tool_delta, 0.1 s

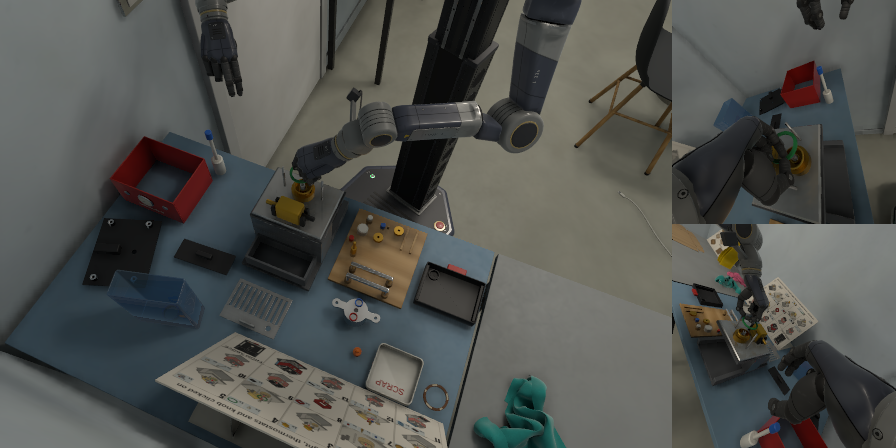R -211 756 781, 6 97 -25, 22 -26 -94, 43, tips 16 18 125, 24 76 126, 7 75 126, -10 40 66, -21 39 59. L -25 845 595, -6 99 11, 99 5 12, 0, tips 18 -37 106, 19 -53 108, 7 -44 65, -10 -41 57, -22 -41 52. Base. Camera 1068, 3 88 48, 100 -4 0

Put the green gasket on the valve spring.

R500500500500500500499t500500499i500500500m500499499r500500500l501500500 L501496521501500499501t501496498i500503498m500500500r500500500l501501500 B500500500
